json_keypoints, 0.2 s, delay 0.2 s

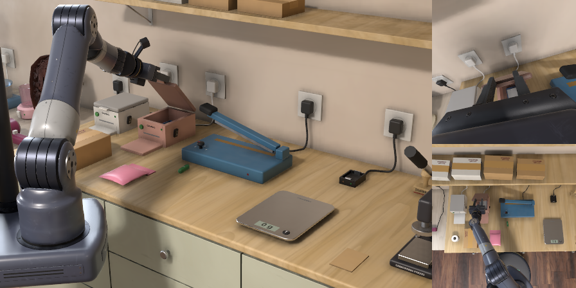R 343 686 211, 63 63 -45, 70 -71 0, 40. Camera 267 -1417 823, 11 92 -37, 99 -12 -1
{"arm": {"points": [267.3, 610.3, 264.5, 322.3, 707.1, 210.7, 364.4, 664.5, 210.5]}}

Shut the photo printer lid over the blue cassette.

{"arm": {"points": [231.2, 578.0, 202.8, 287.9, 672.2, 147.2, 326.5, 633.1, 147.5]}}
